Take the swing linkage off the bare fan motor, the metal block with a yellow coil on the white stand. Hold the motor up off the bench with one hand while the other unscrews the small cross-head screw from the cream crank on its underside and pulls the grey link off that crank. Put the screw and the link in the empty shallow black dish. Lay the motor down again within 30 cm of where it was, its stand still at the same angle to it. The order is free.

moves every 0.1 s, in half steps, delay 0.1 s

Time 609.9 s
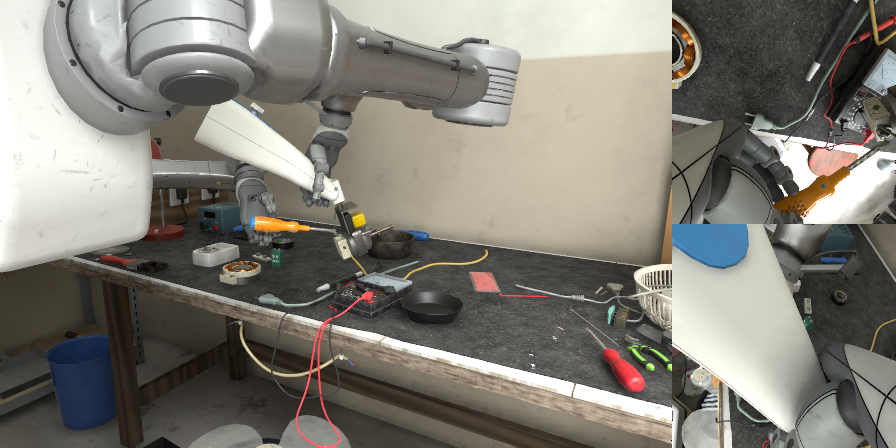C513 R489541493497588453468543584004t518543630i525566633m506559631r489566629e543490419 L467553497537506407507400496017t516468633i525437635m506433634r489434631e367525512

Rt491523490 Lt493464484
Rt491523489 L500500500t493464484
Rt491524489 Lt493464484
Rt491524489 Lt493464484
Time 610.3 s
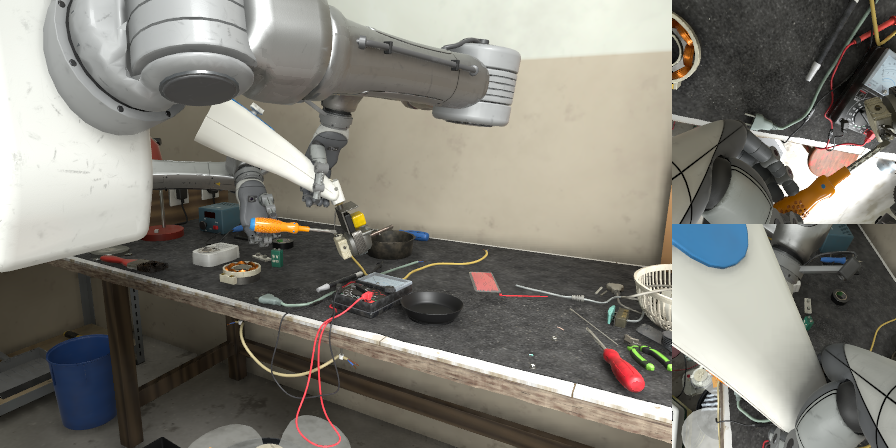C513 R489541493497588453468543584004t518543630i525566633m506559631r489566629e543490419 L467554497537506407507400496017t516468633i525437635m506433634r489434631e367525512

Rt491523489 L499498499t493464484
Rt491523489 L500500497t493464483
Rt491523489 Lt493464483
Rt491523490 L501500496t493464484
Rt491523490 L501500496t493464484
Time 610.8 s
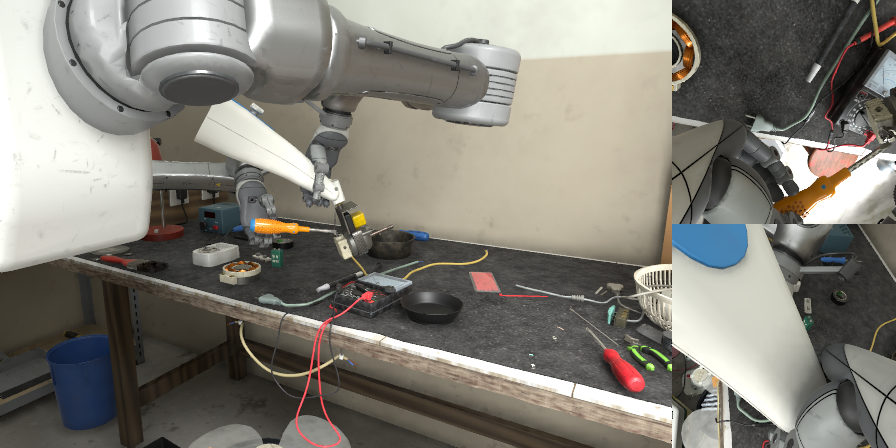C513 R489541493497588453468543584004t518543630i525566633m506559631r489566629e543490419 L467554497537506407507400496017t516467633i525437635m506433634r489434631e367525512

Rt491523489 Lt493464484
Rt491524489 Lt493464484
Rt491524489 Lt493464484
Rt491523489 Lt493464484
Rt491523489 L499496499t493464484
Rt491523489 L499494499t493464484
Rt491523489 L499492499t493464484
